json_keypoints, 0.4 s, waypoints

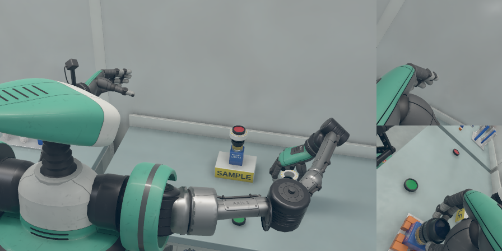R 452 -498 116, 0 -1 -100, 4 100 -1, 36, tips 15 21 124, 24 71 125, 7 71 125, -10 42 57, -22 41 52. L 483 -13 374, 37 -90 -20, -92 -38 -1, 96, tips 15 12 123, 21 -106 124, 4 -106 125, -13 -107 122, -28 -104 102. Base. Camera -754 -450 1126, 81 17 -57, 21 -98 1
{"right": {"points": [451.1, -497.0, 236.0, 450.7, -526.2, 116.3, 452.7, -470.7, 115.7], "thumb": [14.8, 20.9, 124.4], "index": [24.2, 71.5, 125.1], "middle": [6.7, 71.5, 125.1], "ring": [-9.8, 42.4, 56.7], "little": [-21.8, 41.2, 51.7]}, "left": {"points": [438.0, 95.6, 398.2, 429.4, -35.2, 373.6, 536.6, 9.1, 374.3], "thumb": [15.0, 12.0, 123.1], "index": [21.1, -105.6, 124.2], "middle": [4.0, -106.2, 125.3], "ring": [-12.6, -106.9, 121.5], "little": [-28.1, -104.4, 102.2]}, "base": [0.0, 0.0, 0.000]}

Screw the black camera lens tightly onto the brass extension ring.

{"right": {"points": [451.6, -496.2, 236.0, 435.7, -512.0, 116.3, 467.9, -485.8, 115.8], "thumb": [15.8, 27.1, 123.4], "index": [23.5, 66.7, 124.2], "middle": [6.6, 67.6, 124.2], "ring": [-10.6, 42.3, 57.0], "little": [-21.4, 41.2, 52.1]}, "left": {"points": [436.7, 94.9, 398.9, 428.4, -35.9, 374.4, 535.5, 8.7, 374.9]}, "base": [0.2, 0.0, 0.000]}
